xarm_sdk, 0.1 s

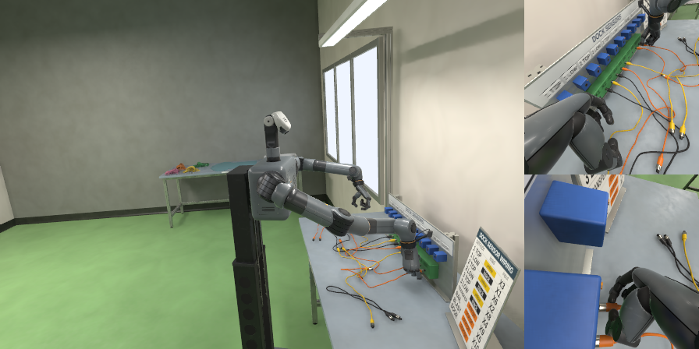R 664 -8 61, 29 51 -81, -17 -81 -56, 0, tips 14 34 107, 25 56 109, 6 45 63, -14 43 56. L 424 452 195, -38 -16 -91, -89 34 30, 12, tips 17 -27 108, 26 -66 108, 6 -44 75, -13 -40 66. Base. Camera 409 -1435 849, -27 94 -22, 96 26 -9
right.set_servo_cartesian([663.6, -7.8, 61.1, -145.2, -8.4, -17.5])
right.set_gripper_position(0)
right.move_thumb(14.4, 34.4, 107.3)
right.move_index(24.7, 56.0, 109.3)
right.move_middle(5.6, 45.4, 63.2)
right.move_ring(-13.6, 42.9, 56.1)
left.set_servo_cartesian([423.7, 451.7, 195.1, 161.5, -16.0, -106.0])
left.set_gripper_position(107)
left.move_thumb(17.1, -26.6, 107.7)
left.move_index(25.7, -66.4, 108.4)
left.move_middle(5.6, -43.9, 74.6)
left.move_ring(-13.1, -40.1, 66.5)
base.move(0.0, 0.0, 0.0)

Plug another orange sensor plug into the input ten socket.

right.set_servo_cartesian([666.2, -5.5, 66.2, -144.0, -10.6, -17.7])
right.move_thumb(20.4, 56.4, 95.3)
right.move_index(22.7, 35.0, 94.3)
right.move_middle(5.6, 45.1, 63.8)
right.move_ring(-13.6, 42.9, 56.9)
left.set_servo_cartesian([424.1, 451.9, 194.8, 161.5, -16.0, -106.0])
left.set_gripper_position(108)
left.move_thumb(17.0, -26.5, 107.7)
left.move_index(25.7, -66.3, 108.5)
left.move_middle(5.6, -43.8, 74.6)
left.move_ring(-13.3, -40.2, 66.5)
base.move(0.1, 0.0, 0.0)
